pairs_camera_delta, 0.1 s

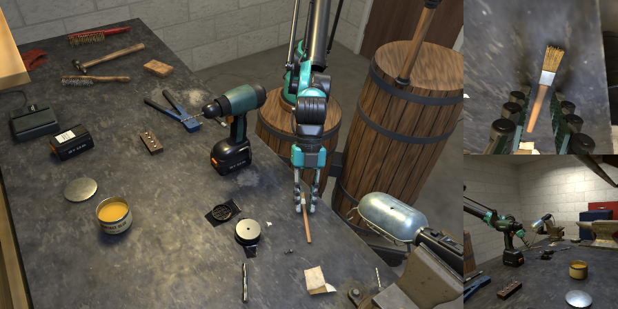R 200 135 1026, -1 97 23, 100 1 0, 24. Camera 829, 1 -72 -69

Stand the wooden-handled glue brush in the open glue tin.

position x=+0 y=+10 z=-19 rotation rx=+0.9 ry=+0.0 rz=+0.0
